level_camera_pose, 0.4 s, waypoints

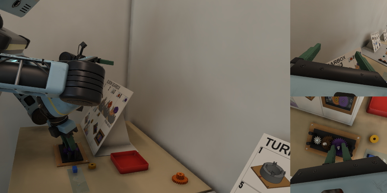R -262 378 863, 24 92 31, 80 0 -60, 20. L -184 79 1153, 96 6 -28, -28 18 -94, 110. Base. Camera 428, 1 19 98, 100 -7 0
R434594466524592531580500440020 L454520538596506472472518406110 B500500500

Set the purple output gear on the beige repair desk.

R434591466524592531580500440015
